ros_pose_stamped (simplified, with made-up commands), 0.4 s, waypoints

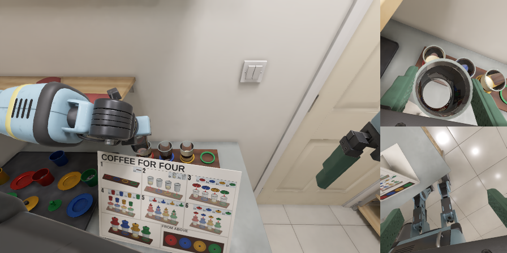R 300 -197 414, 0 0 -100, -14 -99 0, 110. L 451 287 284, 61 28 -74, 42 -91 -1, 66. Base. Head 15 40. Camera 135 22 620, 74 20 -64, 26 -97 0
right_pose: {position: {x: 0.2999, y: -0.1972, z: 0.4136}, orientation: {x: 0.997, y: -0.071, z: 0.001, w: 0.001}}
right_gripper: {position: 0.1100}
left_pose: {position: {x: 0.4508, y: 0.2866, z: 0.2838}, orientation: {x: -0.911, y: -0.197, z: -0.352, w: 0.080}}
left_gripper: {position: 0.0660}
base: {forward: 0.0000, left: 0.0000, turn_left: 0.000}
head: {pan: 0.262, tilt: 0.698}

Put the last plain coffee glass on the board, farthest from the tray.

right_pose: {position: {x: 0.2996, y: -0.1976, z: 0.4138}, orientation: {x: 0.997, y: -0.071, z: 0.001, w: 0.001}}
left_pose: {position: {x: 0.5049, y: 0.1552, z: 0.2618}, orientation: {x: -0.883, y: -0.299, z: -0.343, w: 0.115}}
left_gripper: {position: 0.0560}
base: {forward: -0.0002, left: -0.0001, turn_left: 0.000}
head: {pan: 0.259, tilt: 0.698}
